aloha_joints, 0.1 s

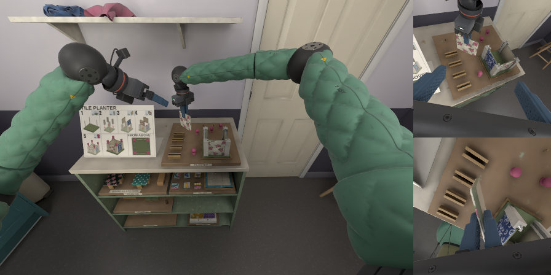R joints 107 23 -111 83 -73 78 22, 884 -37 224, 0 0 -100, 55 -84 0, 8. L joints 64 39 -38 130 -112 88 30, 677 78 411, 53 -53 -66, -69 -72 2, 110. Torso joints 700. Base. Camera 152 -15 622, 78 -15 -61, -19 -98 0
[1.114, 0.673, -0.655, 2.268, -1.961, 1.544, 0.530, 1.00, 1.860, 0.405, -1.932, 1.455, -1.282, 1.363, 0.391, 0.07, 0.700, 0.000, 0.000, 0.000]

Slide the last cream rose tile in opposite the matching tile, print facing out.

[1.115, 0.674, -0.654, 2.268, -1.960, 1.545, 0.530, 1.00, 1.899, 0.431, -1.971, 1.485, -1.252, 1.348, 0.664, 0.00, 0.699, 0.000, 0.000, 0.000]
